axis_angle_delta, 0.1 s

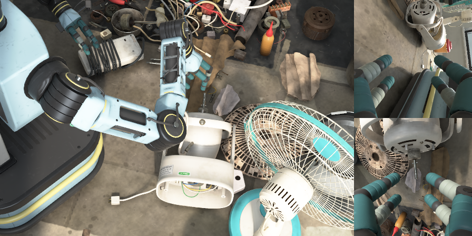R 518 -242 225, 21 -29 -93, -40 85 -35, 36, tips 19 -26 131, 19 27 131, -19 26 131, -19 -27 131. L 386 110 191, 0 -91 -41, -31 -39 87, 59, tips 18 38 131, 19 -38 131, -19 -38 131, -19 38 131. Camera -311 -932 1629, 41 38 -83, 72 -70 4

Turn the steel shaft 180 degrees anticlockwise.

right position: 0.6 0.9 -1.9; rotation: -0.86 -0.50 0.10 10.2; gripper: 3.6; thumb: 0.0 -0.1 -0.1; index: 0.0 0.0 0.0; middle: 0.0 0.1 0.0; ring: 0.0 0.0 0.0
left position: 0.0 0.0 0.0; rotation: 0.94 0.24 -0.24 0.1; gripper: 5.9; thumb: 0.0 0.0 0.0; index: 0.0 0.0 0.0; middle: 0.0 -0.1 0.0; ring: 0.0 0.0 0.0
